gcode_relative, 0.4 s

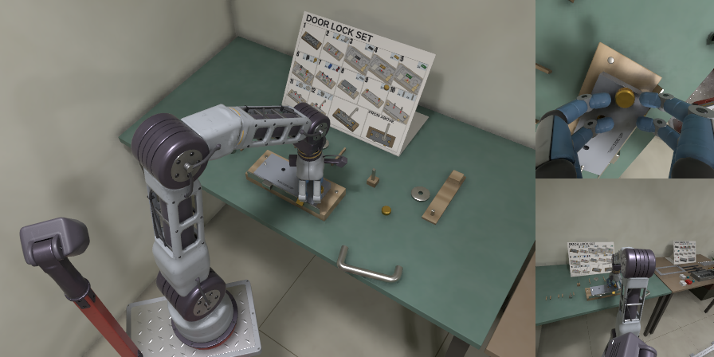R 532 -342 59, 1 -1 -100, -95 30 -1, 34, tips 19 -24 131, 18 26 131, -18 23 130, -18 -23 130. Base. Camera -295 -185 1143, 64 -3 -77, -17 -98 -10

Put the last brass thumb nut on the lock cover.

G91 G1 X-1.0 Y-2.4 Z18.0 A0.0 B0.0 C2.2 S34.1
M100 (thumb) 0.0 -0.5 -1.0
M100 (index) 0.0 0.1 -0.1
M100 (middle) 0.0 2.2 -0.1
M100 (ring) 0.0 -2.7 0.0
